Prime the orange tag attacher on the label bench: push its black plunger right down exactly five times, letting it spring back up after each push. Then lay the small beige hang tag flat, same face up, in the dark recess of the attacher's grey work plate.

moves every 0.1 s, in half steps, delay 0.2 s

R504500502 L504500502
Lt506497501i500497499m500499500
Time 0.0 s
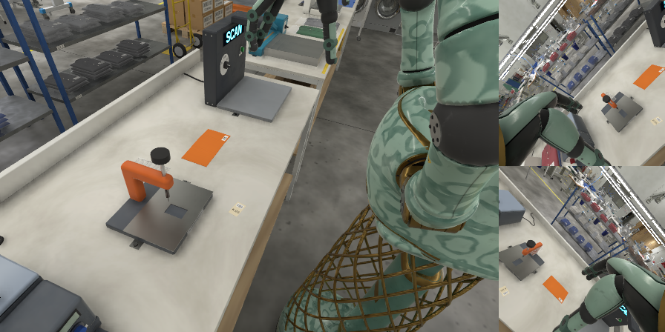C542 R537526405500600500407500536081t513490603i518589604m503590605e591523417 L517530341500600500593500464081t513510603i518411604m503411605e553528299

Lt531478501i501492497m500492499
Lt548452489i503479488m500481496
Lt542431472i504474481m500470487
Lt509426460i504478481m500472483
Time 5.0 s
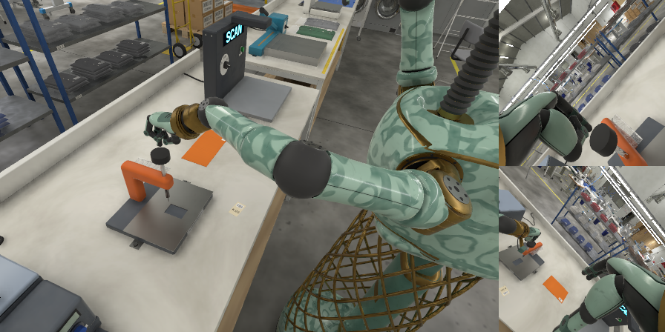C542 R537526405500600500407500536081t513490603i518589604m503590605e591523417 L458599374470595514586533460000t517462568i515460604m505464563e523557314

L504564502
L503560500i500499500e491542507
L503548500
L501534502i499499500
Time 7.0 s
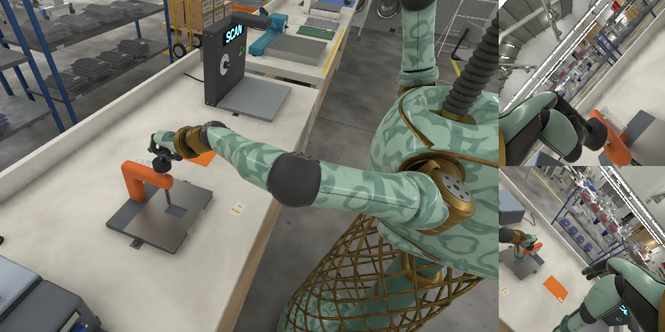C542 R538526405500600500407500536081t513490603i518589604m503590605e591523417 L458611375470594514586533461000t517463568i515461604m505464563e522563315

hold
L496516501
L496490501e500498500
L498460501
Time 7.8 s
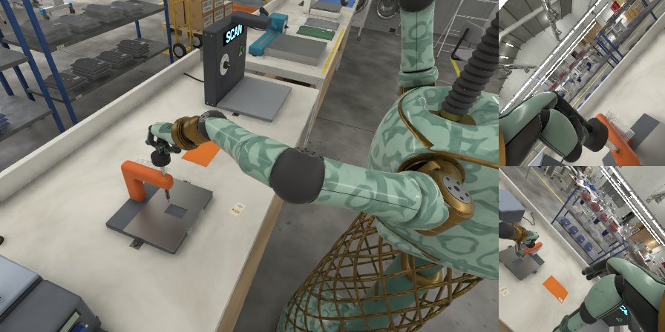C542 R536527405500600500407500536081t513490603i518589604m503590605e590523417 L457604375470595514586533460000t517463568i515462604m505464563e522561315

L507536499
L507566499i499498501
L506568501
L503558500i500499500
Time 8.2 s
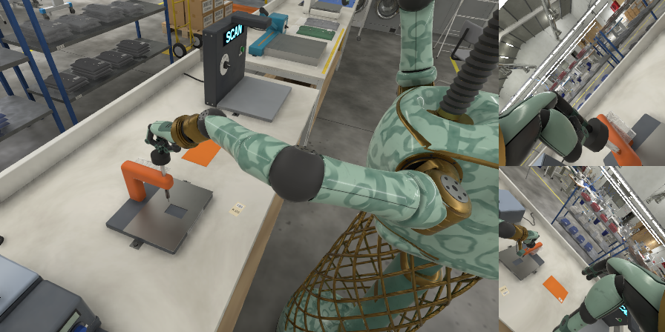C542 R537526405500600500407500536081t513490603i518589604m503590605e591523417 L457607375470594514586533461000t517463568i515462604m505464563e523560314

L500540500i500499500
L498526501i500499500
Li500500501
hold
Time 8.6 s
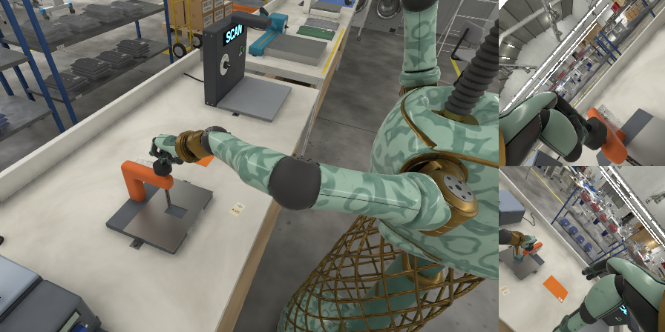C542 R538526405500600500407500536081t513490603i518589604m503590605e590523417 L458614375469594514585534461000t517463568i514459605m505464563e521565315

L498518501
L496492501i500501500
L494462502
L497444502i500502499e507472499
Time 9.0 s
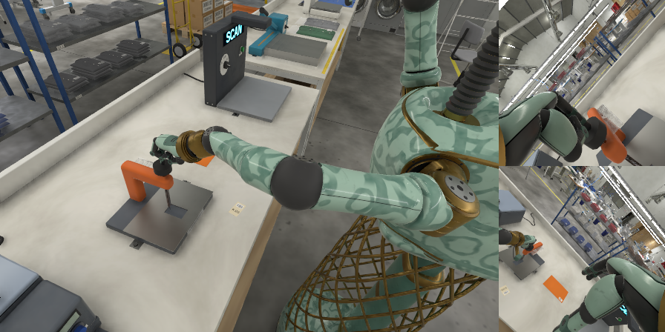C542 R538526405500600500407500536081t513490603i518589604m503590605e590523417 L459613375469594514585534461000t517463568i514457605m505464563e521565315

L501442502i500501500
L504466499i500501500
L507494499i500501500
L509534498i500499500
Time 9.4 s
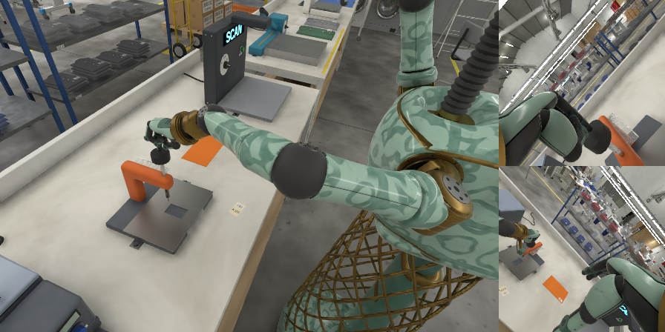C542 R536527405500600500407500536081t513490603i518589604m503590605e590523417 L457602375470595514586533460000t517463568i515460604m505464563e523559315

L507564499i500499500
L506568501
L503560500i500498501
L503542500
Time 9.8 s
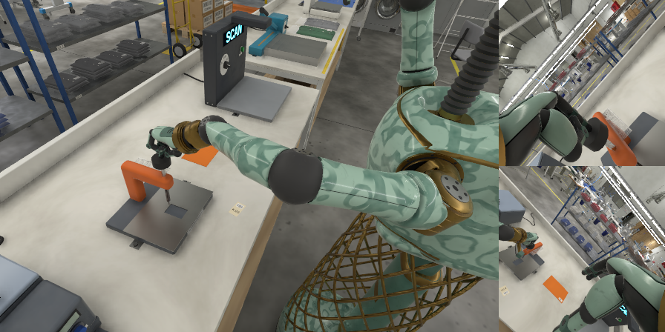C542 R537526405500600500407500536081t513490603i518589604m503590605e591523417 L458610375470594514586533461000t517463568i514460605m505464563e522561315

hold
Li500502499
L495516504i500504499
L494490502
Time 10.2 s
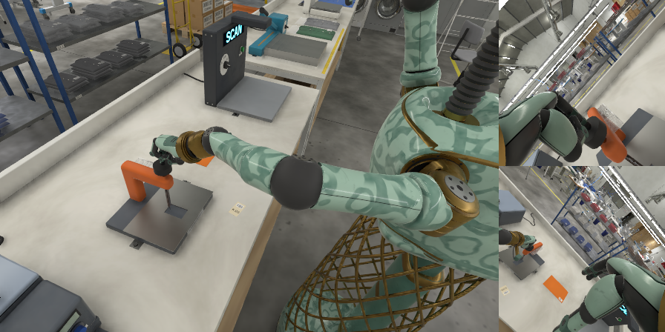C542 R538526405500600500407500536081t513490603i518589604m503590605e590523417 L459614374469594515585534461000t517463568i514456606m505464563e521565315

L495460504i500503499
L498444501i501505498e506472501
L503444500e506476498
L506466501i500501500
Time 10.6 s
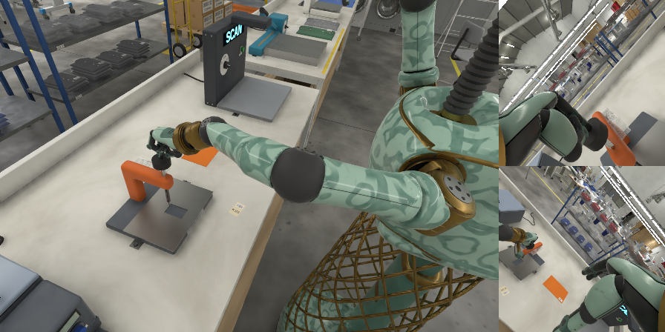C542 R536527405500600500407500536081t513490603i518589604m503590605e590523417 L458607375470594514586533461000t517463568i514460605m505464563e522561315

L507494499i500501500
L509534498i500499500
L507564499i500498501
L506568501
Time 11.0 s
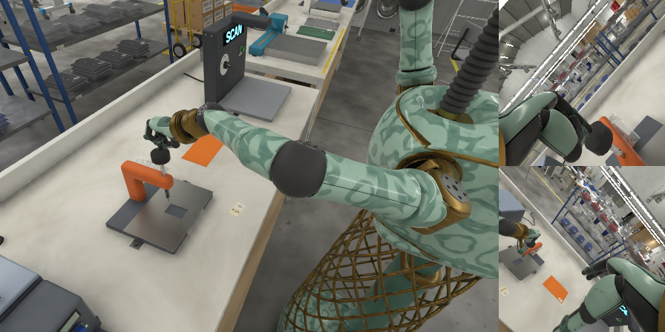C542 R536526405500600500407500536081t513490603i518589604m503590605e591523418 L457603375470594514586533460000t517463568i515463604m505464563e523558315

L503560500i500499500
L501542502i500499500
L498528501
L497524502i500501500
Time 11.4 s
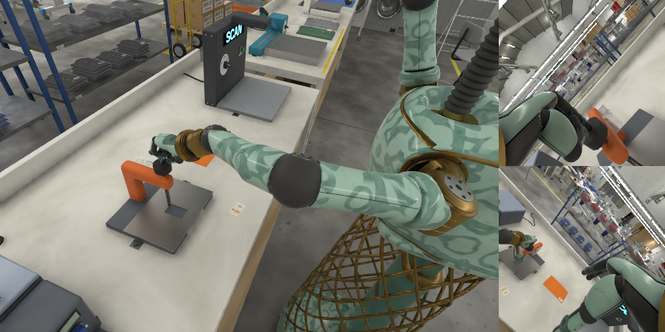C542 R538526404500600500407500536081t513490603i518589604m503590605e591523418 L458613375469594514585534461000t517463568i515459605m505464563e521564315

hold
L494518502
L494492502i500503499
L494460502i500503499
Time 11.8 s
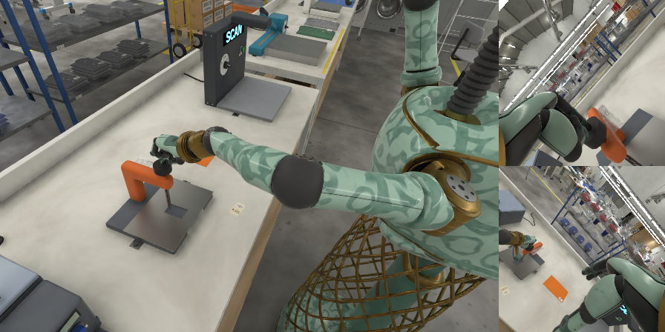C542 R538526405500600500407500536081t513490603i518589604m503590605e590523418 L459614374469594515585534461000t517463568i514458605m505464563e521565316

L497444502e507472499
L508444501498500497500e508476497
L543466500494502489500
L577492501489504483500i500499500
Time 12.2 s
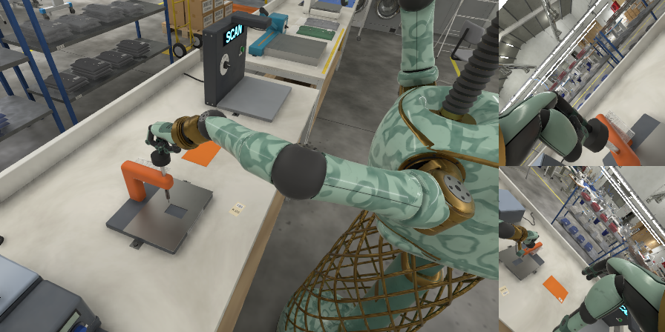C542 R536527405500600500407500536081t513490603i518589604m503590605e590523418 L457604375471595514586532460000t517463568i515462604m505464563e522560315

L589524507486504475500
L584550513485504471500
L573566519484506469500
L564574521484506469500
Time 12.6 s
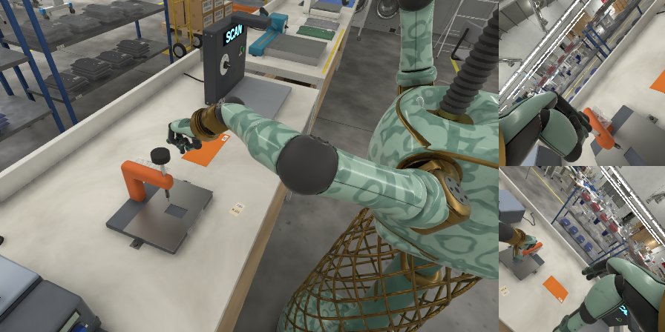C542 R537526405500600500407500536081t513490603i518589604m503590605e591523417 L472606376485599507588517456000t517463568i515461604m505464563e525554313

L557580521485504471500
L554584521486504473500
L549586518488504474500
L547586514490504477500
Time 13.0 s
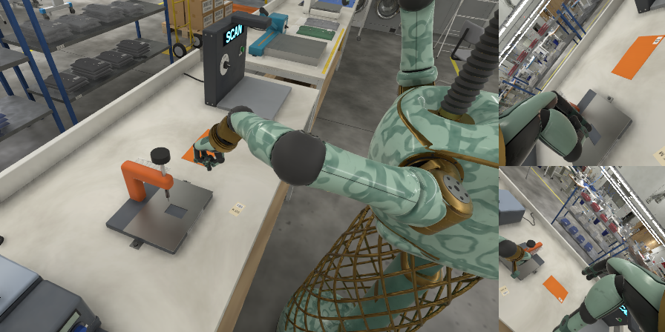C542 R537526405500600500407500536081t513490603i518589604m503590605e591523417 L486622380506600495588492453000t517463568i515460604m505464563e523558319

L541590514491504482500
L531590511492504483500
L523580507494502489500
L514564505498500494500
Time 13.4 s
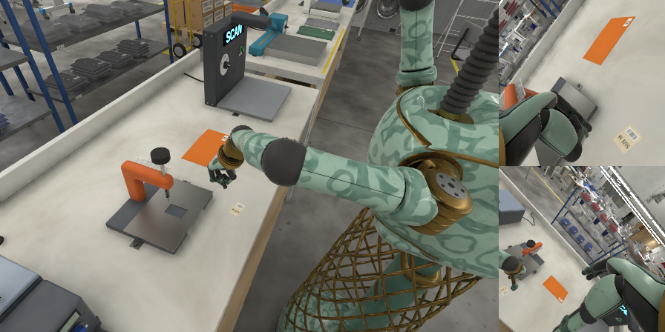C542 R537526405500600500407500536081t513490603i518589604m503590605e591523417 L495642383522597486583474452000t517463568i515460604m505464563e521567328

L507544499
L506528498
L503514498
L503502498
